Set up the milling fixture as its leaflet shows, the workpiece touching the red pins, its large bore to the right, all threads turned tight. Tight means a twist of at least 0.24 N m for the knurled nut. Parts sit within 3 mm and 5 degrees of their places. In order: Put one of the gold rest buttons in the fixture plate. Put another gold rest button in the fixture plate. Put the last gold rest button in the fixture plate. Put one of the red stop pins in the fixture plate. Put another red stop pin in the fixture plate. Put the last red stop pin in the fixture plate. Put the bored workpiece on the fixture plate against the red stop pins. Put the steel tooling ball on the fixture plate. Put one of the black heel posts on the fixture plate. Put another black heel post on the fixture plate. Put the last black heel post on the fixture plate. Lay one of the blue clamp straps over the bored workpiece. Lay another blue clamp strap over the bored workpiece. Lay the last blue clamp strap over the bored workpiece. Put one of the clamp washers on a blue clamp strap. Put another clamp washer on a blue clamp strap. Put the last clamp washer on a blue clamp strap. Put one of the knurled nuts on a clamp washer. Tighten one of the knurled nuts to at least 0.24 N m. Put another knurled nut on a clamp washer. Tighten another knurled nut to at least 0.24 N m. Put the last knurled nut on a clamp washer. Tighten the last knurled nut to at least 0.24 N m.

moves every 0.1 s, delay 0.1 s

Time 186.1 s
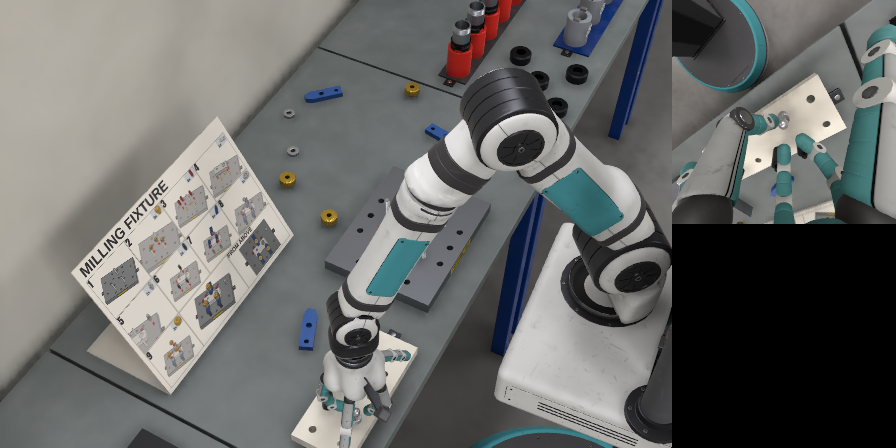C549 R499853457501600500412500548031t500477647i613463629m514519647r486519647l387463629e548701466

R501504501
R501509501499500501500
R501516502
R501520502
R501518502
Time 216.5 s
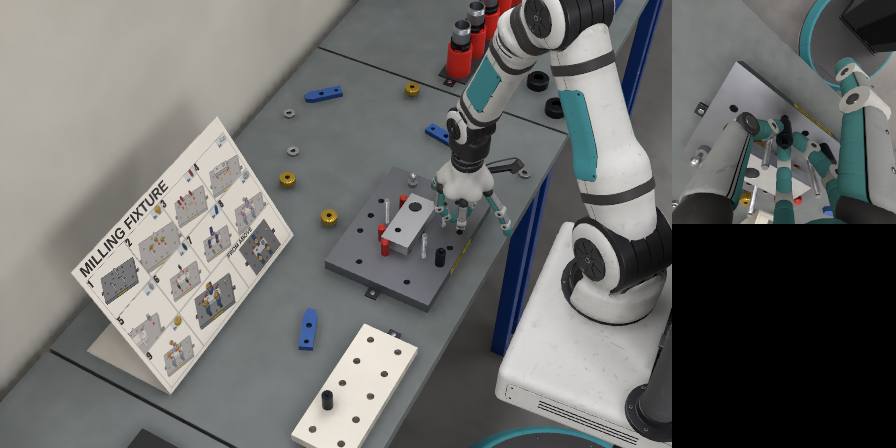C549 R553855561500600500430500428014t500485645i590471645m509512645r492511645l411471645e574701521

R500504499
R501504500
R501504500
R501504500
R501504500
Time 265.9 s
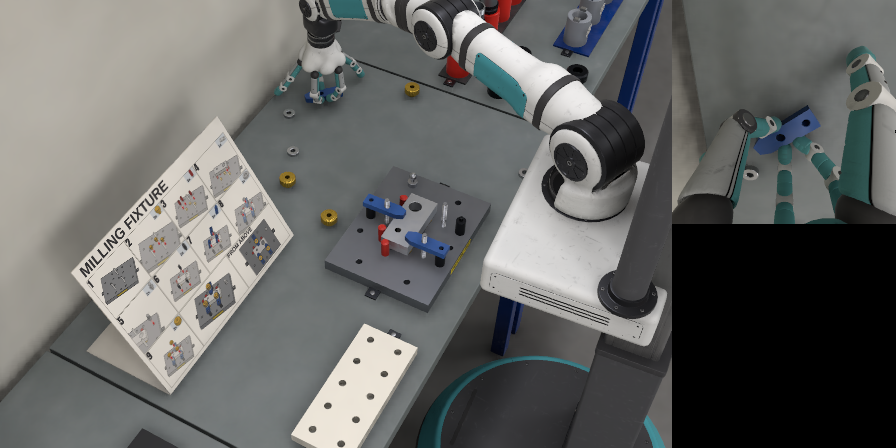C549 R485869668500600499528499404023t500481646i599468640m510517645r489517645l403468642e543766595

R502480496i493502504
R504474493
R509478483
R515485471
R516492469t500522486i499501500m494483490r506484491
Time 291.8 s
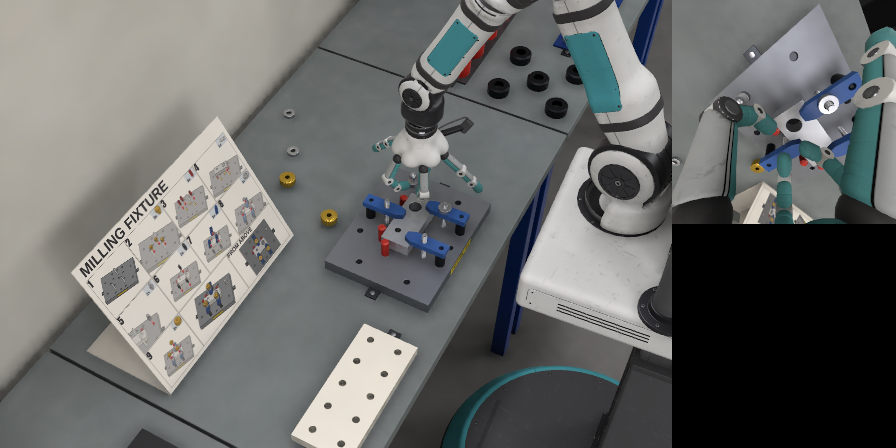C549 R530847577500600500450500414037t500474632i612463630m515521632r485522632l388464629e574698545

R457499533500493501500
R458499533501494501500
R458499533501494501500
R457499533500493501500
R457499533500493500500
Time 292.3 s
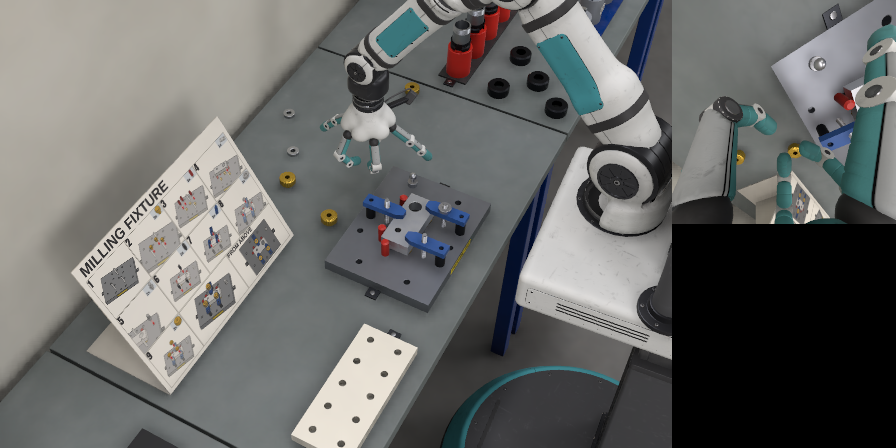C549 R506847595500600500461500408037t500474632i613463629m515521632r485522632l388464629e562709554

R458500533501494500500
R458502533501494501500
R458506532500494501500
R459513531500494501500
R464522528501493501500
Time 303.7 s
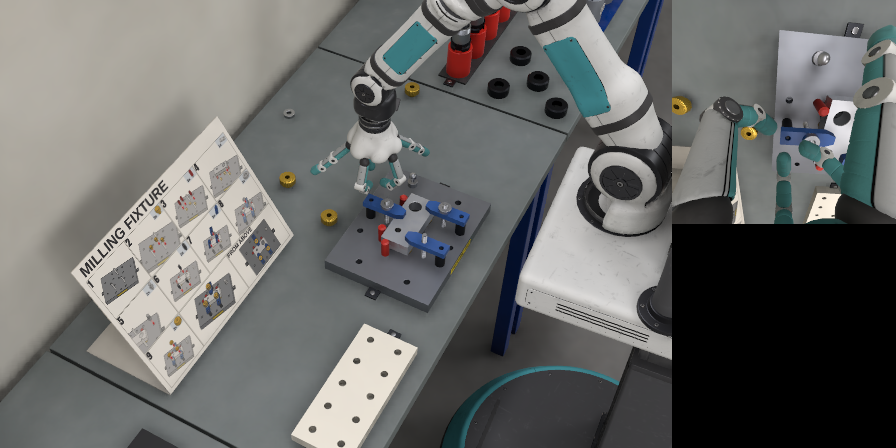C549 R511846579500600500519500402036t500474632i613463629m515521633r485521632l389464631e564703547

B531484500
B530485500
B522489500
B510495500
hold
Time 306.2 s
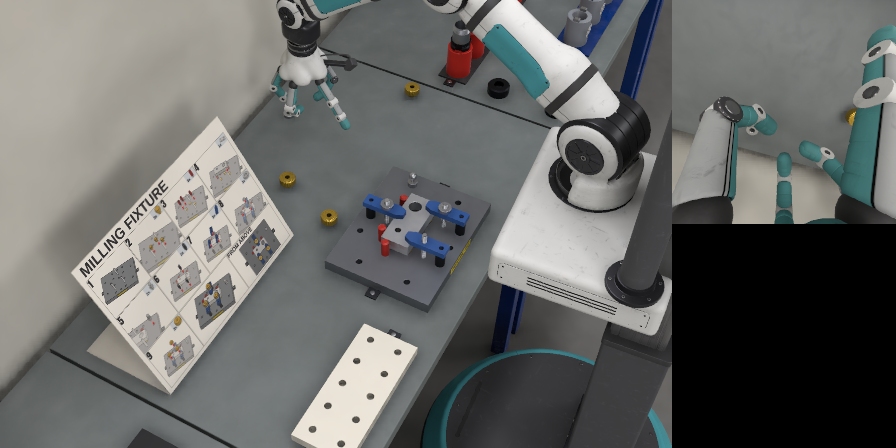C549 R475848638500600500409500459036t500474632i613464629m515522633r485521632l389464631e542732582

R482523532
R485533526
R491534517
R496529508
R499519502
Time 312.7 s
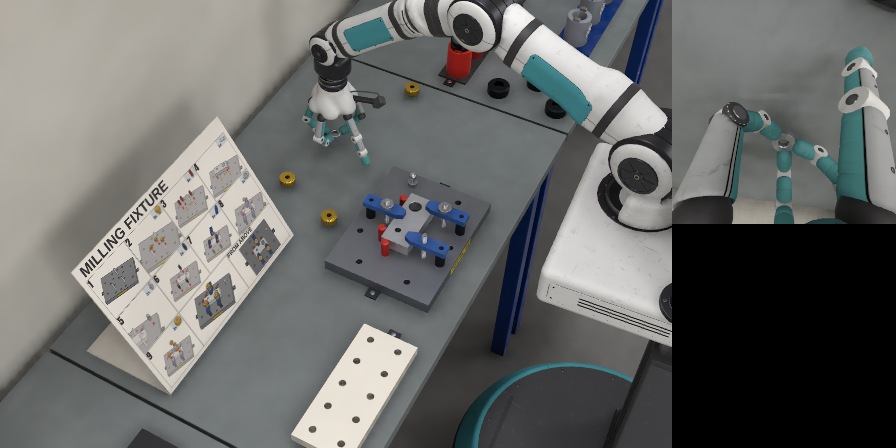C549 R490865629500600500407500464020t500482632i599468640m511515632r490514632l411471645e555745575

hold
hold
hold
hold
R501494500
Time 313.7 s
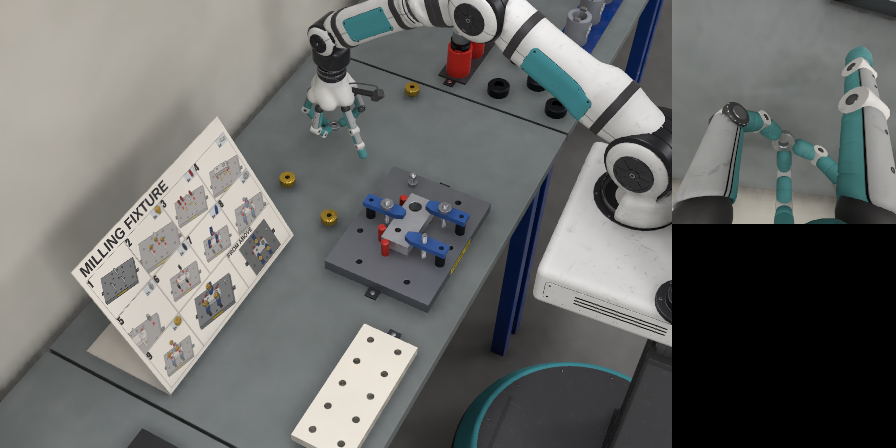C549 R491857628500600500404500473020t500482632i599468640m511515632r490514632l411471645e557738573

R519474465500518500500
R521483460499518500500
R522490458499517500500
R523494458499517500500
R524497458499518499500
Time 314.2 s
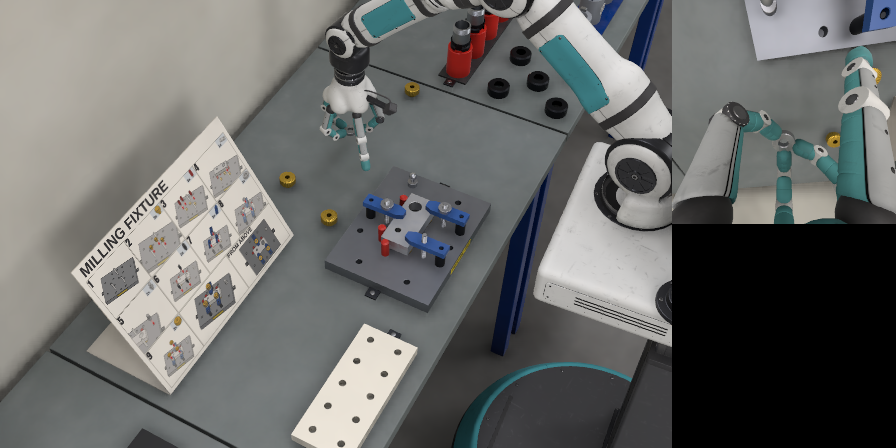C549 R500845609499600500400499505020t500482632i599468640m511515632r490514632l411471645e564717562

R524499458500518499500
R523499458500518500500
R523499458499518500500
R524499458499517500500
R523499457499517500500
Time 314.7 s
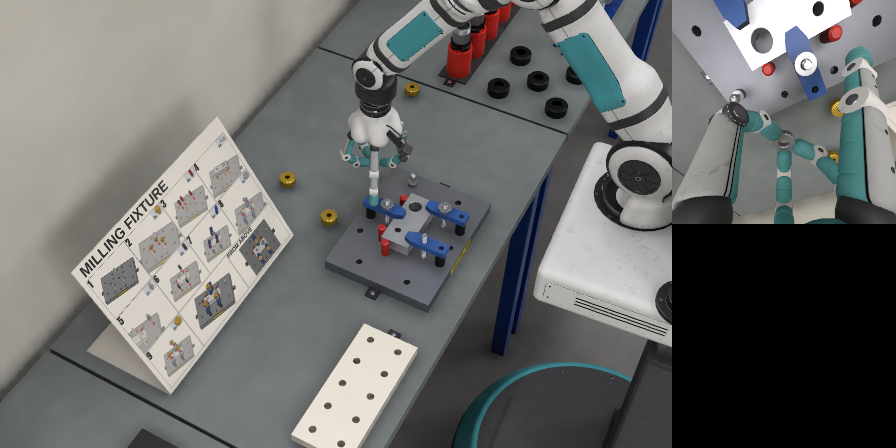C549 R512845586500600500408500539020t500482632i599468640m511515632r490514632l411471645e570705551

R523499458499518500500
R523499458500518500500
R524499458500517500500m496495496r504497497
R524499458499517500500
R523500460499518500500
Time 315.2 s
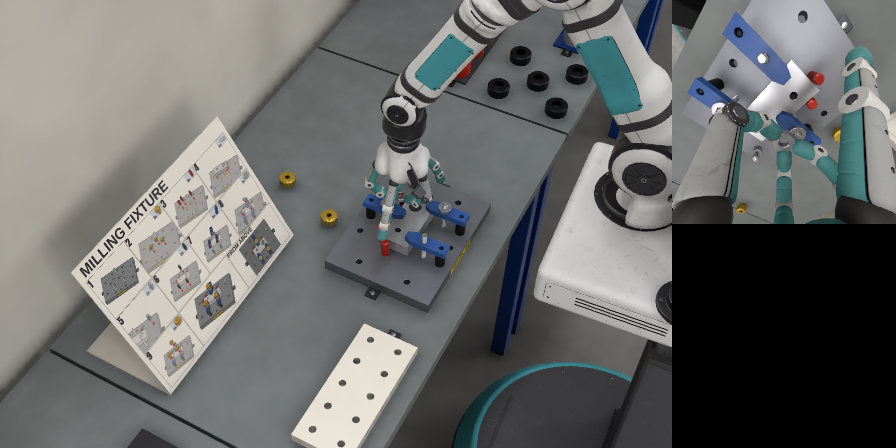C549 R524845562500600501425499567020t500482632i599468640m511515632r490514632l411471645e577697539

R521501463499517500500
R516506473499513500500
R510510484499508500500
R505510493499504499500
R502506499
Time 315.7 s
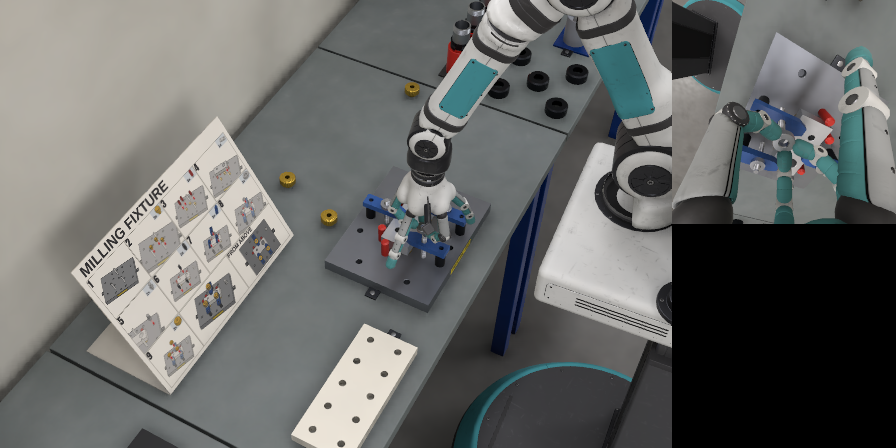C549 R533847545500600500445500584020t500482632i599468640m511515632r490515632l411471645e579695532

hold
hold
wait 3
R501500501
R501500502
hold
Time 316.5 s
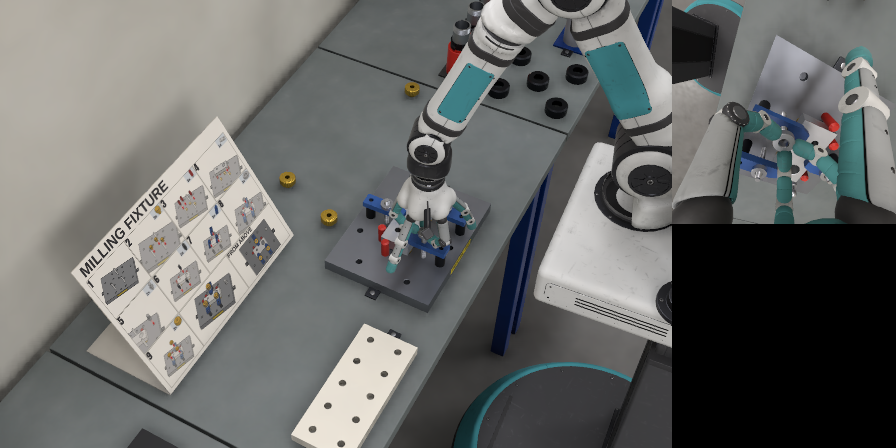C549 R533849545500600500446500584020t500482632i599468640m511515632r490515632l411471645e578696533

hold
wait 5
R503500501
R503502501
R502503501
R501503501
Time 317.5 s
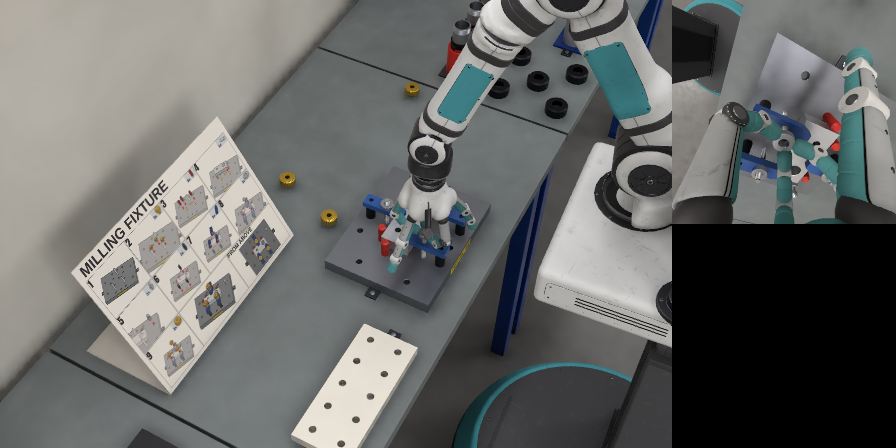C549 R534850545500600500446500584020t500482632i599468640m511515632r490515632l411471645e577696533

R501504500
R502504500
R502504500
R502504500
R502504500
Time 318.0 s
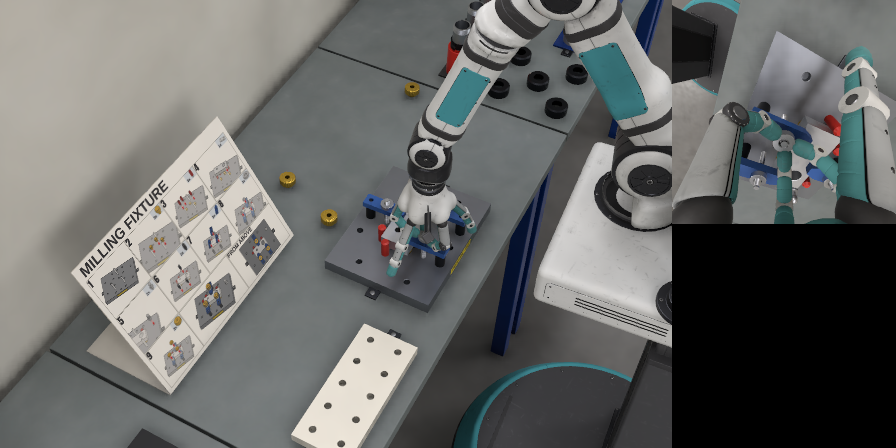C549 R534853545500600500446500584020t500482632i599468640m511515632r490515632l411471645e575697534

R502503501
R502503501
R501503500
hold
hold
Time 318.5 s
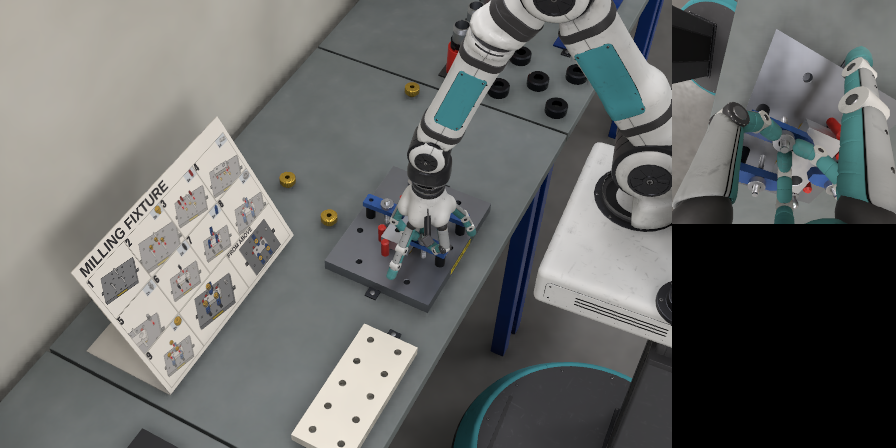C549 R534855545500600500446500584020t500482632i599468640m511515632r490515632l411471645e573699534

hold
Rt500503498m498497498r501498499
Rt500499500m500499500r500499500
Rm500501500r500501500
Rt500499500m500501500r500501500
Rm501501499
Rt500499499r499501499
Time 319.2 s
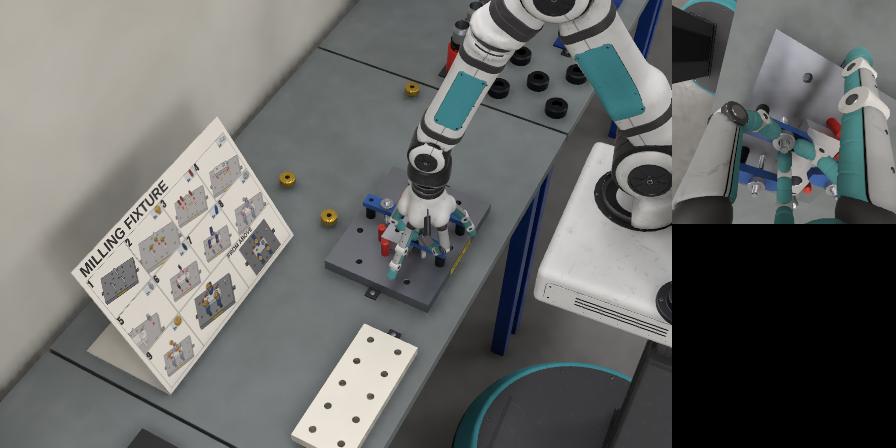C549 R534855545500600500446500584023t500481633i599468640m511516633r489516633l411471645e573699534

Rt500495499i501500499m503504499r497504499l498500499
Rt500494500i507498495m504505500r495506499l488496493
Ri508498494r496504501l484495491
Ri508497493m502502501r498502501l484495490
R502496501i507497493l487496490
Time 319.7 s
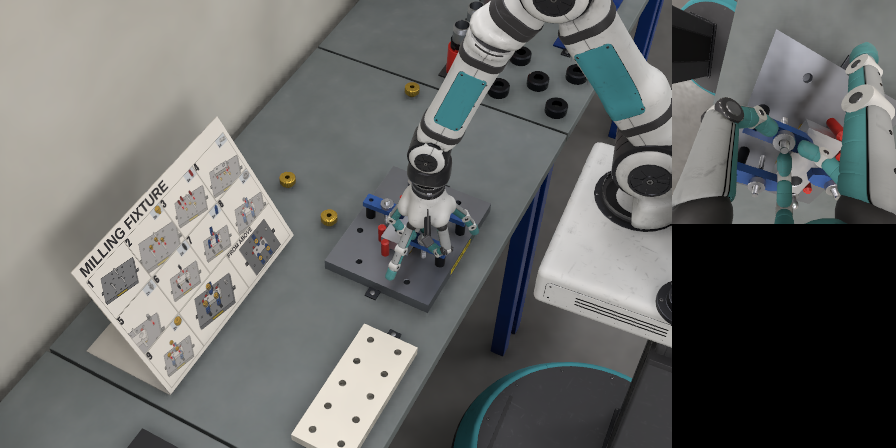C549 R534855545500600500446500584034t500475632i604466637m515521632r485521632l402468641e573699534

R502491501500500501500i507497493l491497492
R499482502i508497493
R493471505l496499497
R488474508i506498494
R485490511i503500497
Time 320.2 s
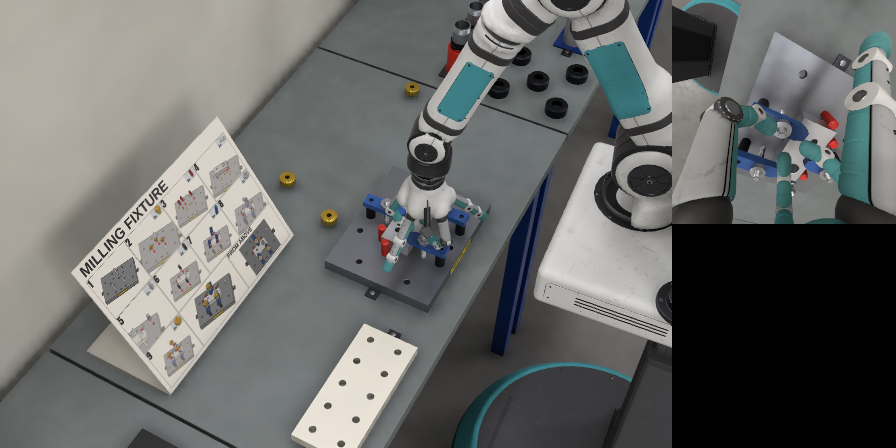C549 R533847546499600500446500584036t500474632i610464631m516521633r485521633l388463630e579695533

R487503510
R493506505i503499497
R499503501
hold
R502499500i502499498
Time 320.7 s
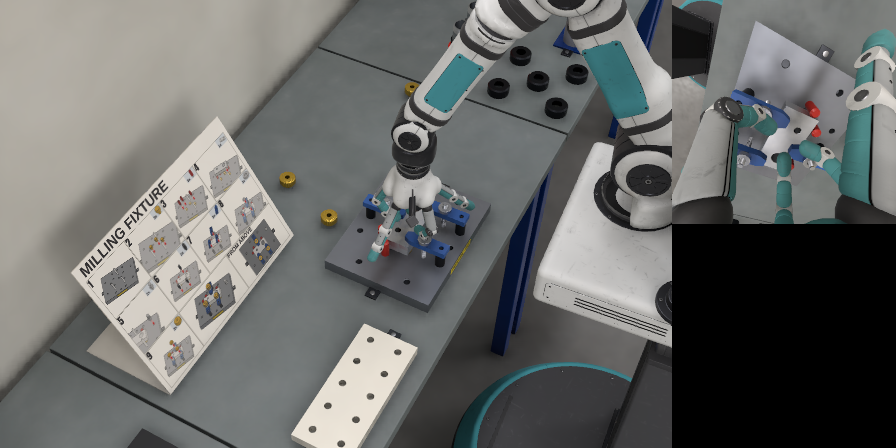C549 R527847549500600500446500584036t500474632i611464631m516521633r485521633l387463629e577696534

hold
Ri501500499
Rt500497502i499500500m501502502r498502502l501500501
Rt500485511i493503506m509513511r490513511l507502506
Rt500464517i484505512m523531517r477532517l517506513
Rt500447513i479507513m532545512r467545512l523508515
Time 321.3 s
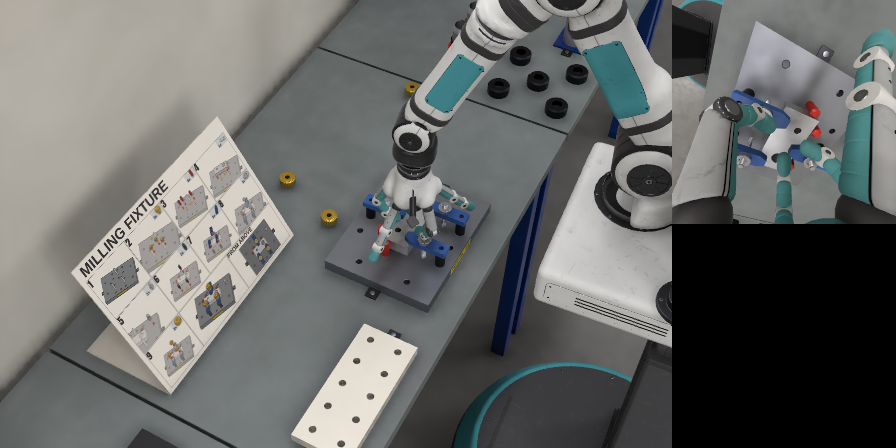C549 R527847549500600500446500584043t500470636i609464633m517524636r483524636l389464631e577696534

Rt500455504i482506509m529540503r471540503l521507512
Rt500470498r482525497
Rt500486497
hold
hold
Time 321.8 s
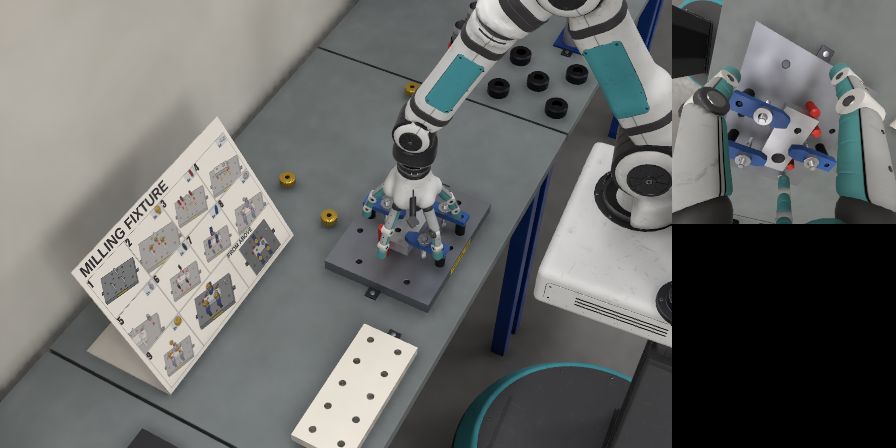C549 R527847549500600500446500584158t500413647i584473647m552572647r448572647l413472646e577696534

R500495501500498500500t500507500i498501500m498497500r502497500l504501500
R498490503500494500500t500512500i494502500m496494500r504494500l507502500
R491486509500488500500t500512500i491503500m494492500r506492500l509503500
R483485516500483500500t500509500i490503500m494492500r506492500l510503500
R476490522500480500500t500506500i490503500m494491500r506491500l510503500
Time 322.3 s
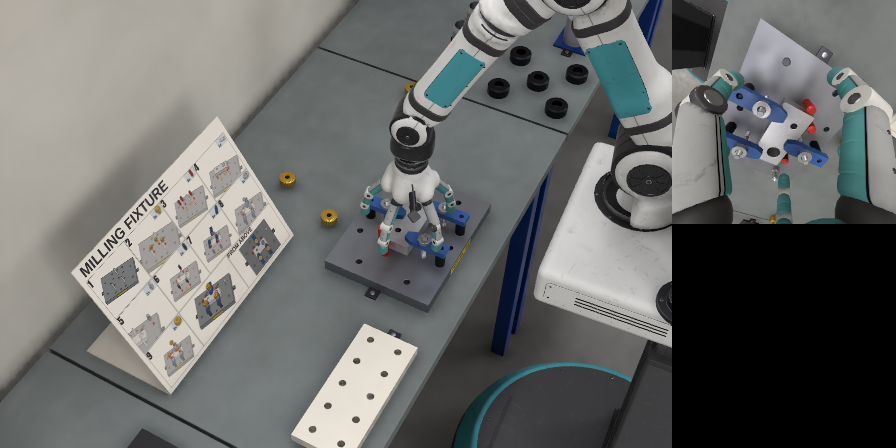C549 R525843551500600500439500579146t500421647i579474647m548567647r451567647l421474647e579695534

R471496526500477500500t500504500i490503500m494491500r506491500l511503500
R468499528500476500500t500504500i490503500m494491500r506491500l511503500
R468499528500476501500t500505500i490503500m493491500r507491500l511504500
R469499527501476501500t500506500i489503500m493491500r507491500l510504500
R470499527501475501500t500507500i489504500m493491500r507491500l511504500
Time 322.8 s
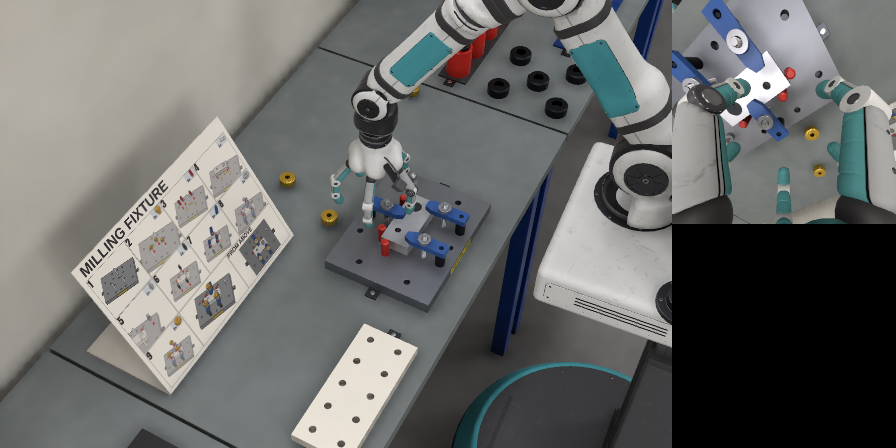C549 R509841565500600499411500546120t500429647i564479647m539554647r460554647l437479647e571701540

R469499527500475500500t500507500i489504500m493491500r507491500l511504500
R468499527500476500500t500508500i489504500m493491500r507491500l511503500
R468499528500476501500t500509500i489504500m493490500r507491500l511503500
R469500528501476501500t500509500i489504500m493490500r507490500l511503500
R469501527501476501500t500509500i489504500m493490500r507490500l512504500
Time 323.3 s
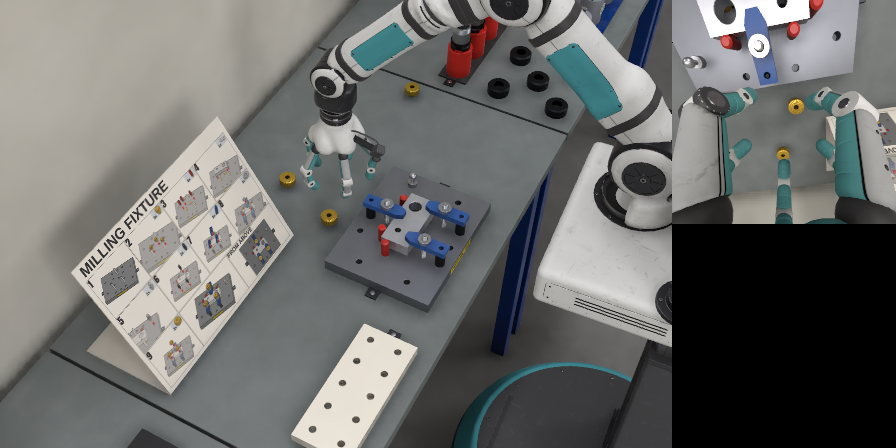C549 R491841580500600499400500501091t500441647i549484647m529541647r471541647l452484647e562711548

R469503527500476501500t500509500i488504500m493490500r507490500l512504500
R469506527500476500500t500510500i488503500m493490500r507490500l512504500
R470511526500476500500t500511500i494501500m497495500r503495500l505502500
R473518523500476501500t500512499i494502499m497495499r504495499l505502499
R478525519501476501500t500512500l503501500
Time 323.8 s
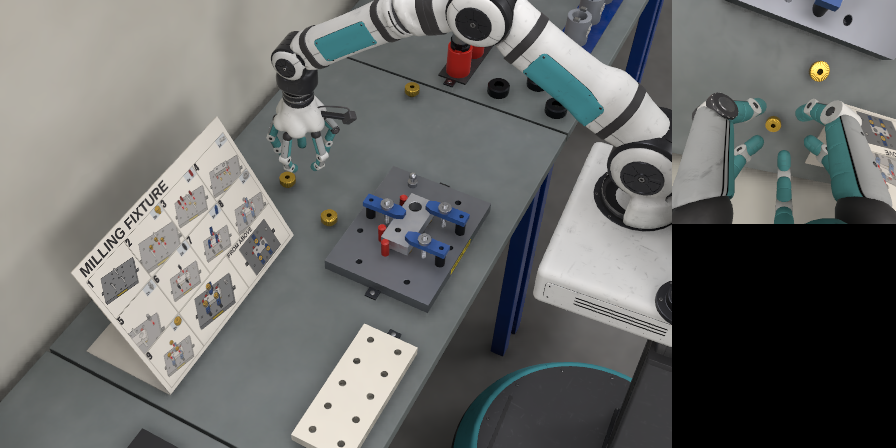C549 R474844594501600499410500457059t500455647i533489647m520527647r480528647l468489647e551728555

R486529513501478501500t500506499i498501499m499498499r501498499l502501499
R492529508500481501500t500503499i493502498m495494498r504494498l507502498
R497523504500488501500t500502500i499500500m499500500r500499500l501500500
R500515501t500501500i501500500m500501500
R502507500501499501500t500505499i497501499m498497499r502497499l504501499
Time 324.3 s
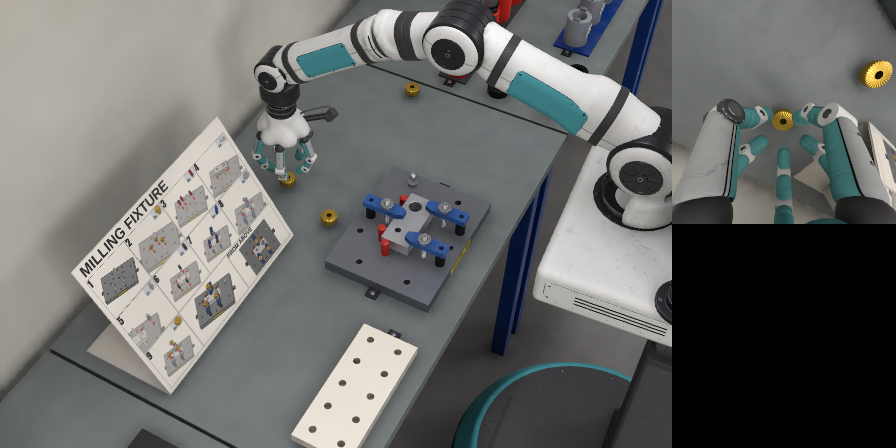C549 R466858601501600499431500427044t500466646i527491645m516522645r483523646l473491646e545745560

R502504499t500501500i501500501m501501501r499501501l499500500
Rr501500500l501500500
R501500500t500504499i495501498m497496498r503496498l505502498
Rt500500501i501500501m501501501r499502501l498500501
Rt500501501
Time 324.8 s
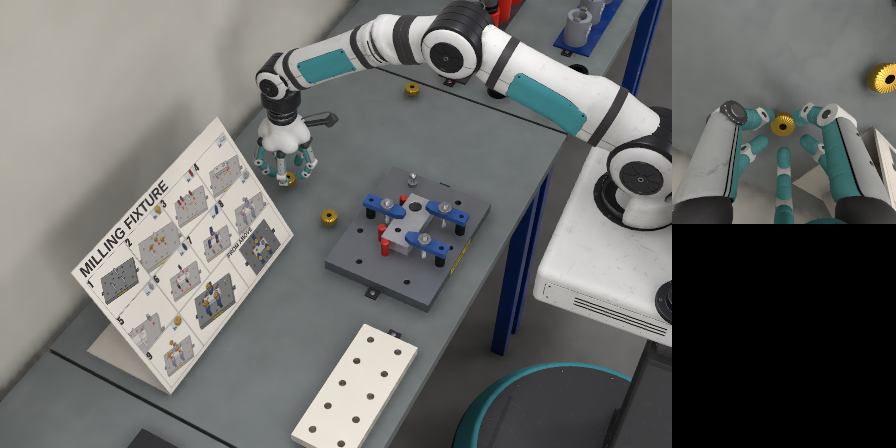C549 R466861601500600500432500427043t500469646i528491646m517523646r484523646l473491646e544746560

Rt500499501
R501504501m501502500
R500509501
R500513501
R501512500
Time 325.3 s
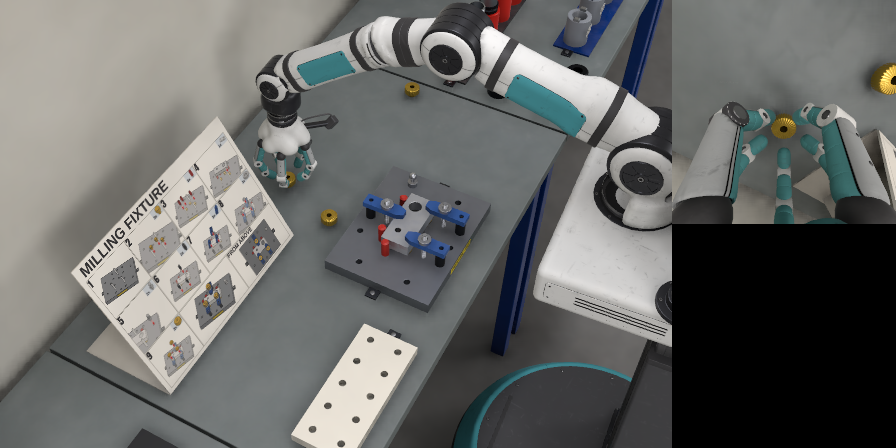C549 R466863601500600500432500427044t500470647i529491647m518524647r482525647l471491647e544748560

R501509500
R501504500
hold
hold
hold
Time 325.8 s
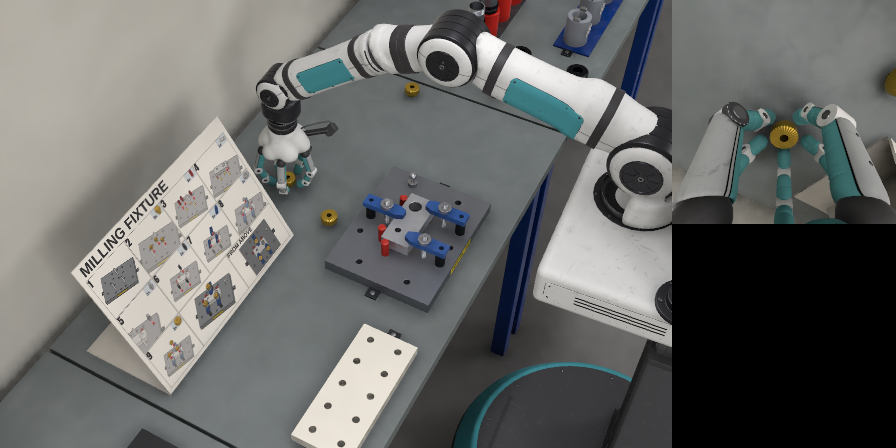C549 R466868601500600500432500427045t500470647i529491647m518525646r482525647l471491647e543751561

Rt500504500i496501500m498498501r503496500l504501500
Rt500505500i494502500m496495501r503495500l505501500
Rt500505500m496494500r504495500l505501500
Rt500505500i494502500r504495500l505502500
Rt500505500i495501500m497495500r503496500l505502500
Rt500503498i494502497m497495497r503495497l505502497
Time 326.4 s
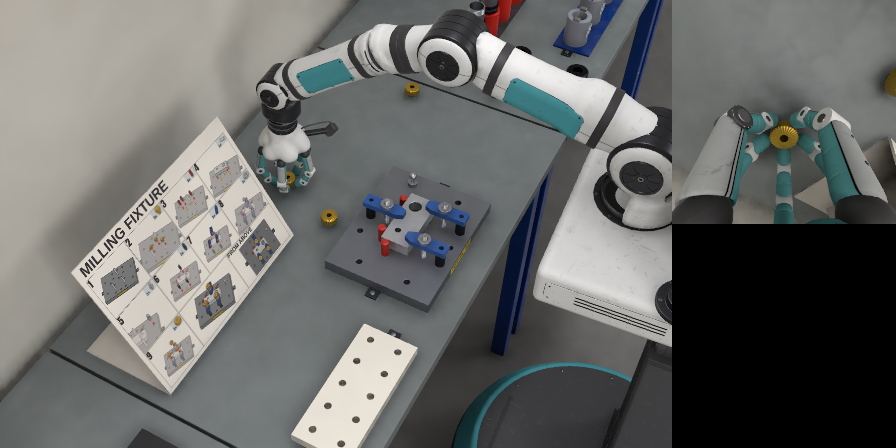C549 R466868601500600500432500427033t500475647i523493647m514520647r486520647l476492647e543751561

Rt500510495i484505491m490486492r510487491l514504492
Rt500516490i476508484m485480484r515480484l522507485
Rt500516491m486481486r514481486l521507487
Rt500518490i475508484m485480485r516480485l523508486
Rt500519489i472508481m483477482r518478482l525509484
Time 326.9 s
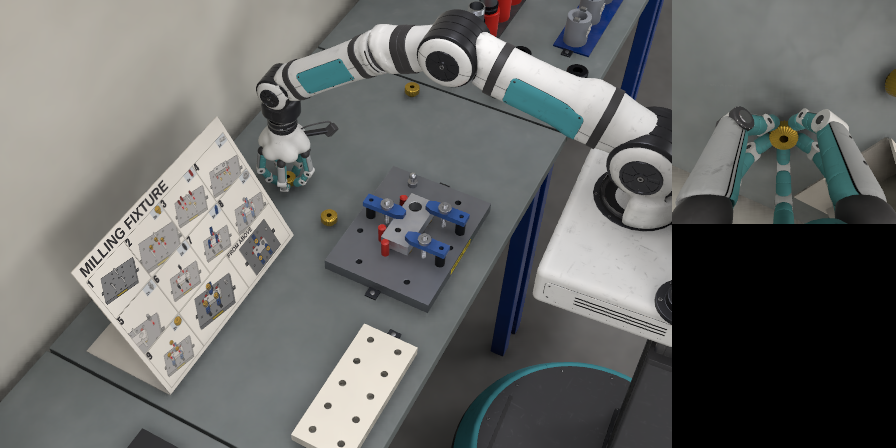C549 R466868601500600500432500427027t500478645i521494646m512517646r487517646l480493645e543751561

Rt500520488i471508480m482476481r519477481l527509483
hold
R501496501i470508480m482476480
R501491500500499500500t500520488i470508479l527509482
R503481500500495500500
R505470498500489500500
R512462496500484500500
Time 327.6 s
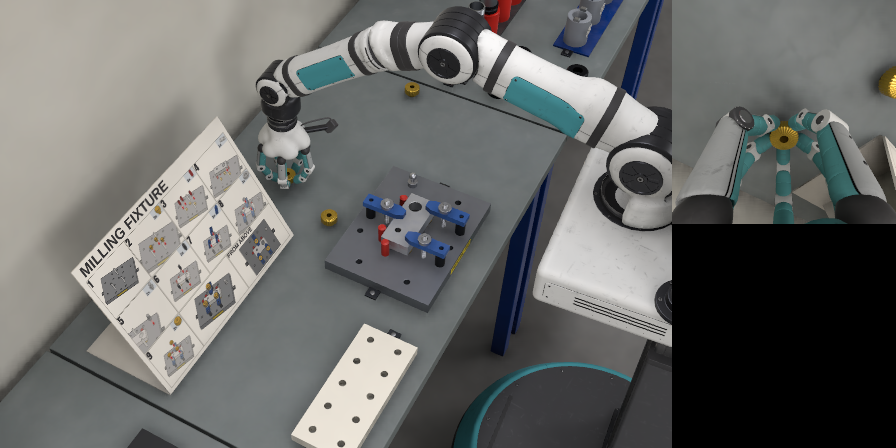C549 R466864601500600500434500425027t500478645i521494646m512517646r487517646l480493645e544748560

R521459491499480500500t500521488m482475479r520477480
R530461487499478500500
R537468484500477500500
R542477482500477499500
R545483481500478499500
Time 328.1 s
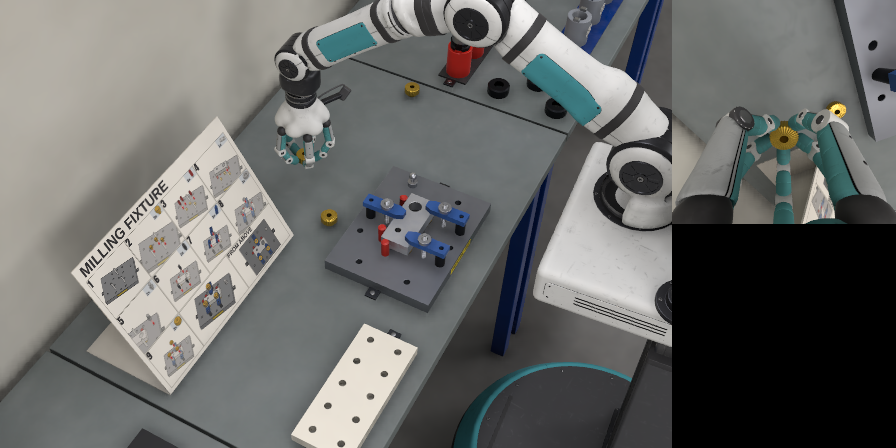C549 R478845595499600500466500406027t500478645i521494646m513517646r487517645l480493645e554725556

R547488480500478500500
R548492479500478500500
R548495479499478499500t500520488r520478481
R547498480499478499500
R547499480500478499500
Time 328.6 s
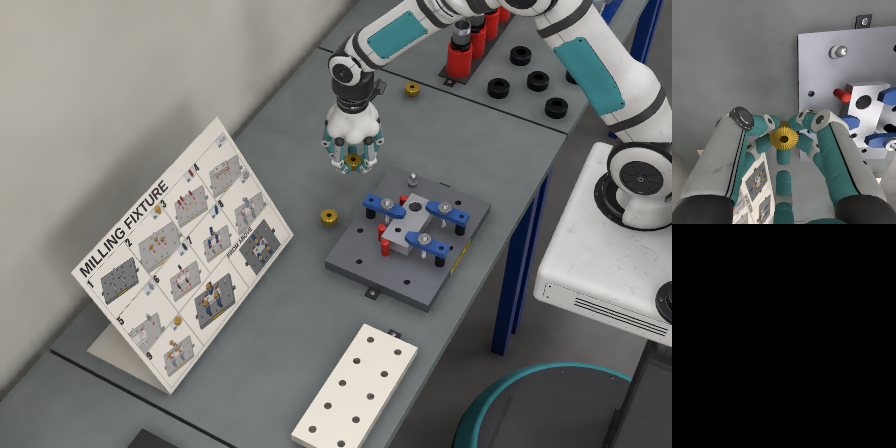C549 R503839584500600500508500400027t500478645i521494646m513517646r487517646l480493645e568706549

R548499479500477499500
R548498479500477500500
R548499479500478500500
R548499480500479499500
R546500480499479499500t500521488i469507479m481476479r520478481
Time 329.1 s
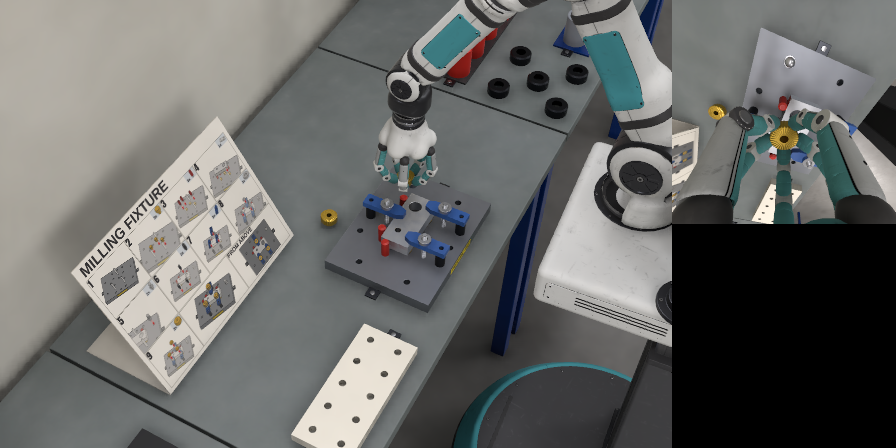C549 R528839572500600500548500413027t500478645i521494646m513517646r487517646l480493645e582695542

R538503484499481499500
R526508489500486500500
R513510495500492500500
R505508499
R502504500
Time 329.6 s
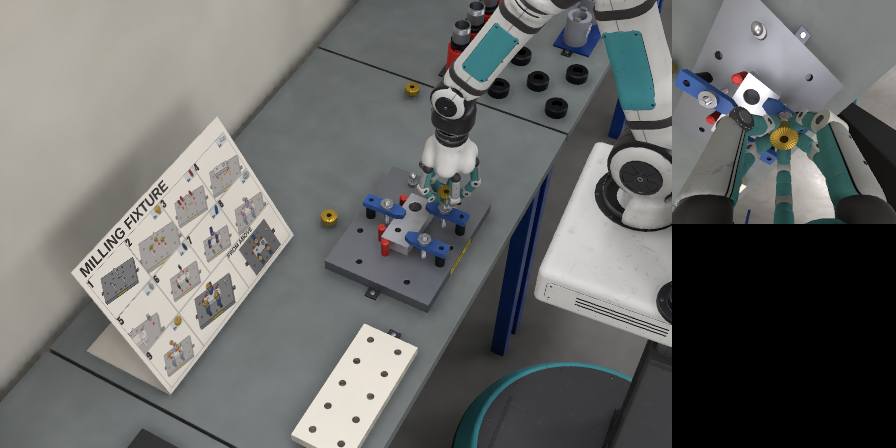C549 R545842565500600500572500431027t500478645i521493646m513517646r487517646l480494645e589692539

R501501500l526509483
hold
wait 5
R501500501
R500502501
R500503501
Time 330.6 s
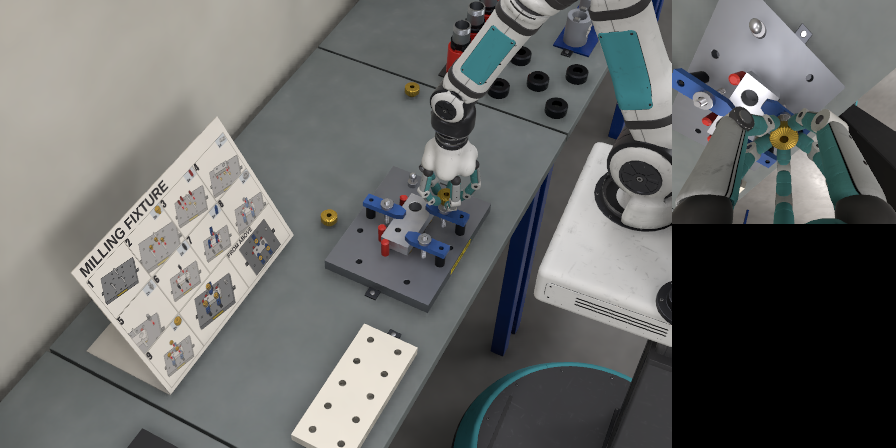C549 R545844565500600500572500431027t500478645i520493646m513517646r487517646l480494645e588692539

R501503500
R502503500
R502503500
R501503500t500520488m480476479r521479481l526508483
hold
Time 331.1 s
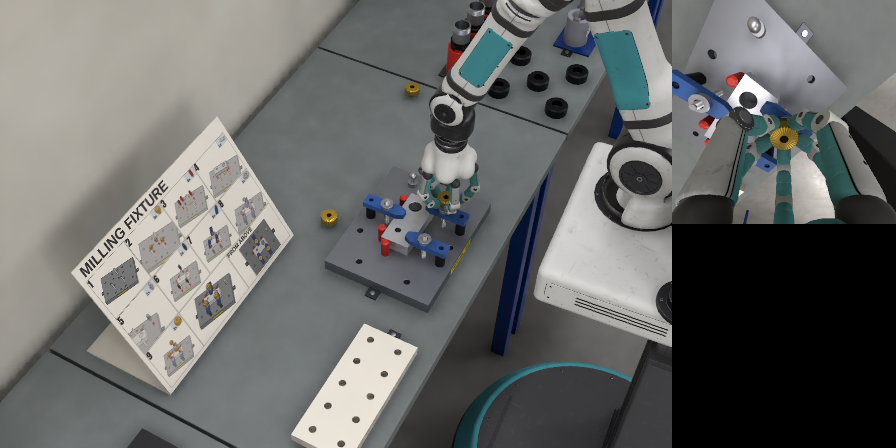C549 R545846565500600500572500431027t500478645i520493646m513517646r487517646l480494645e586693541

R501501500500500500500
hold
hold
R501501500500522500500
R501500500500544500500
R501500500500552501500t500521488i469508478m479476478r520478481l527507483
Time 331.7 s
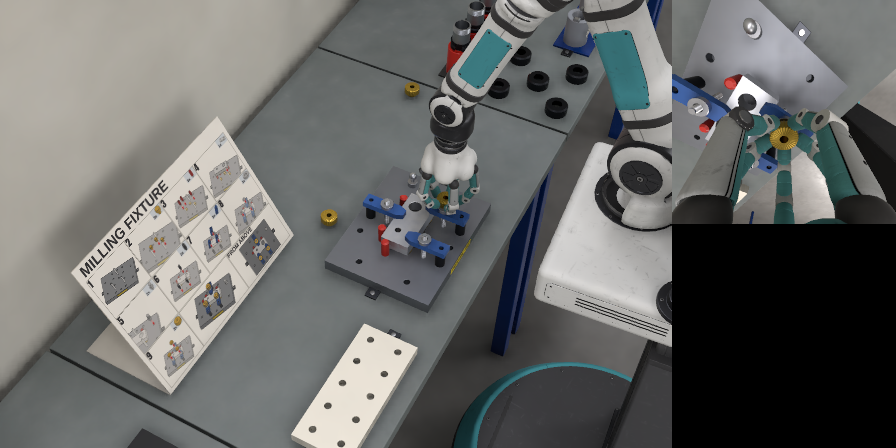C549 R545846565501600500563500422027t500478645i520493646m513517646r488518646l480494645e585694541

R501500500500553501500
R501499500500554500500
R501499500500553500500i470510479r519477481l527506483
R501499500500552500500
R501499500500553500500
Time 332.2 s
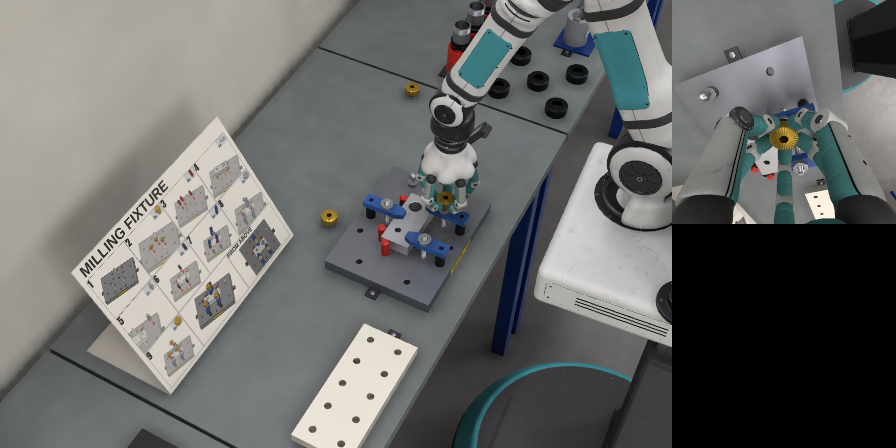C549 R545846565500600500470500405027t500478645i520492646m513516645r488518646l479494645e586694541

R501499500500553500500
R501499500500553501500
R501499500500553501500
R501499500500552500500m478477478l527505483
R501499500500552500500
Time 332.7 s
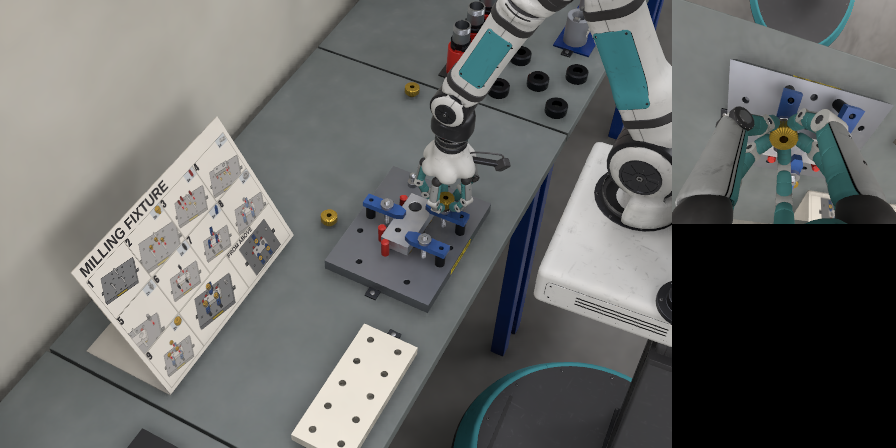C549 R545846565500600500404500473027t500478645i520493646m513517645r488517646l480494645e586694541

R501499500500553500500
R502499500500553501500
R502499500500553501500
R501499500500553500500i470508479r521479481l526507483
R501499500500553500500
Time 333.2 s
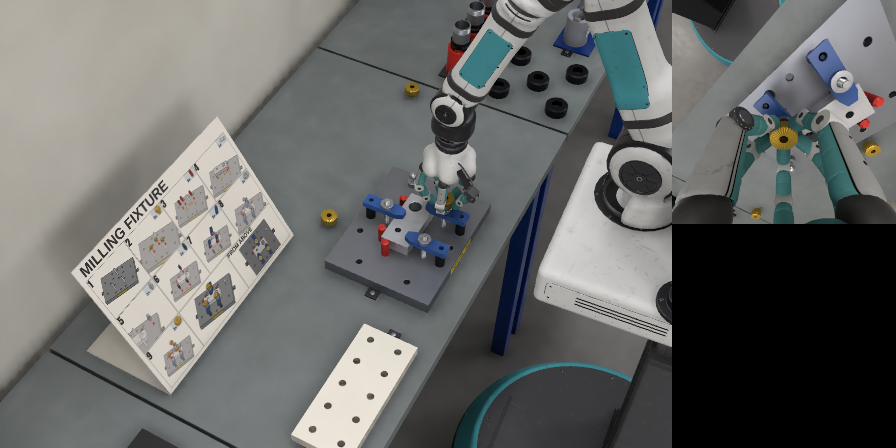C549 R545847565500600500425499566027t500478645i520494646m512517645r487517646l480493645e586694541

R501499500500553500500
R501499500500552500500
R501499500500552500500
R501499500500553501500m480476478l526508483
R501499500500553501500
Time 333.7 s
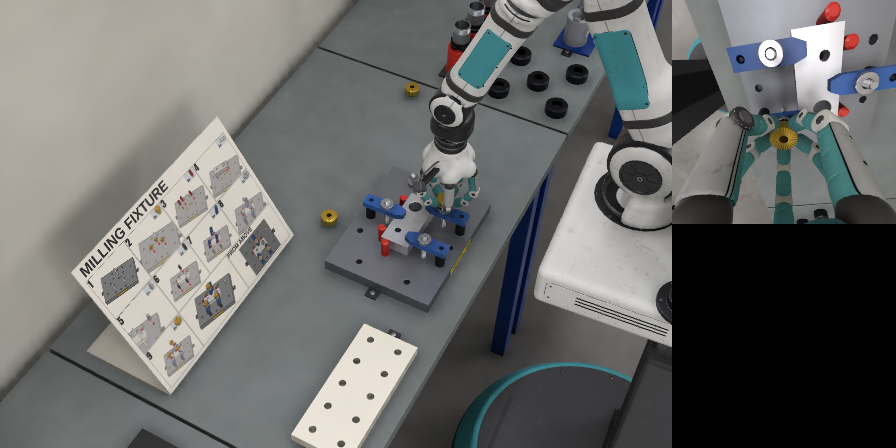C549 R545847565500600500514500599027t500478645i520494646m512517645r487517646l480493645e585694541

R501499500500553500500
R501499500500553500500t500518490i474506483m483479483r517481485l523507487
R501499500500553500500t500508496i488503494m492490494r508492495l510503495
R501499500500553500500t500499500i500501500m499500500r500500501l500499500
R501500500500553500500i501500500m500501500r500501500
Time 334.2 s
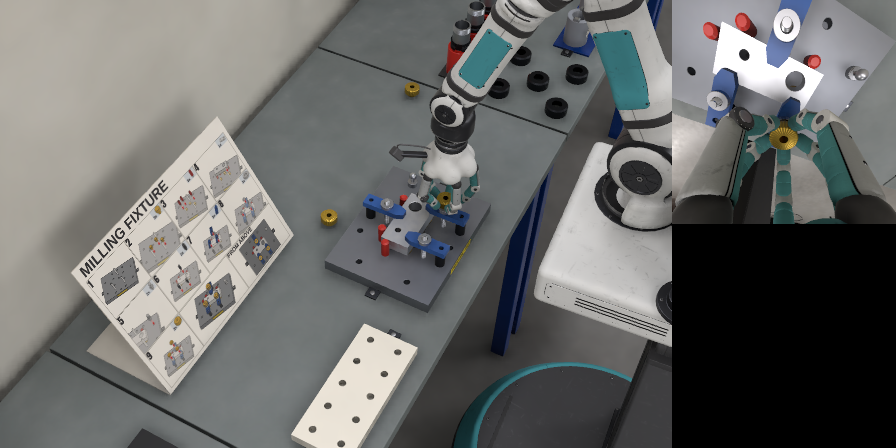C549 R545847565500600500591500542027t500478645i521494646m512517646r487517646l479493645e586694541

R501500500500552500500t500499500l500499500
R501500500500525500500i500500499m500500499r500500499l500500499
R501500500500483500500t500498499i501500499m500501499r499501499l498499499
R501500500500456500500t500494500i507498500m503506500r496506500l494498500
R501500500500448500500t500492501i509496500m505508500r495508500l491497501
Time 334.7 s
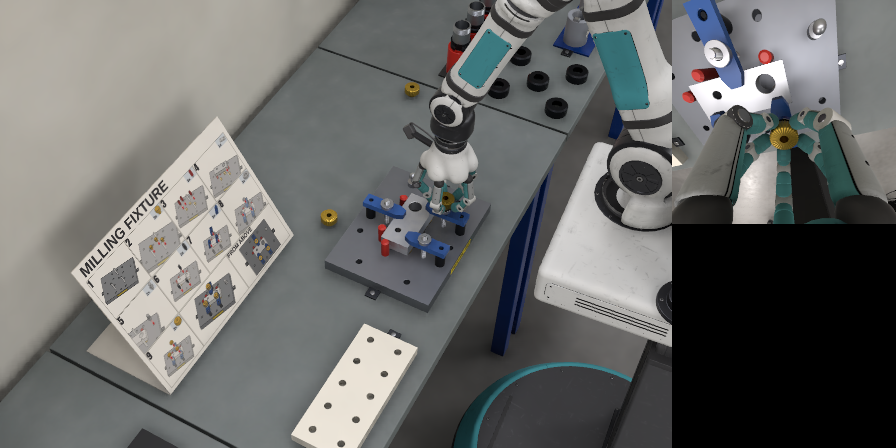C549 R545847565500600500600500493032t500476646i523494646m514519646r485519646l478492645e585694541

R501499500500447500500t500494501m505506501r496506501l493498501
R501499500500447501500i503498501
R501499500500447501500
R502499501500447500500
R502499501500447500500
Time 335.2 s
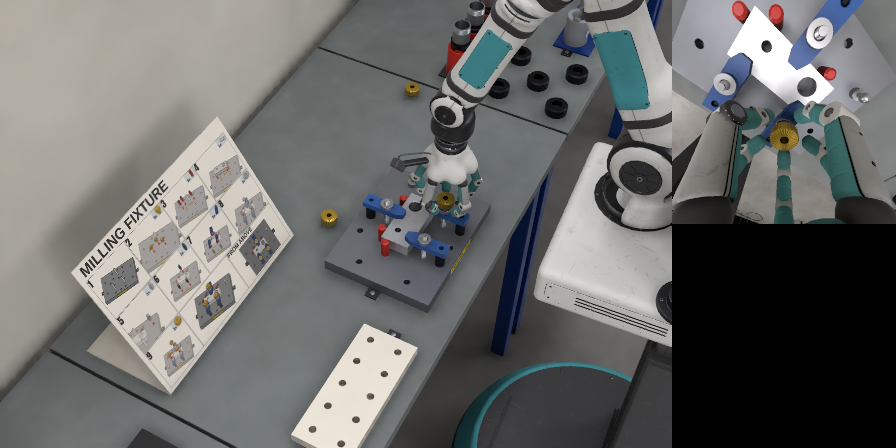C549 R545847565500600500561500580048t500468646i531490647m519526646r481526647l469490646e585694541

R501499500500448500500
R501500500500448500500
R501500500500447500500
R501499500500447500500
R501499500500447500500
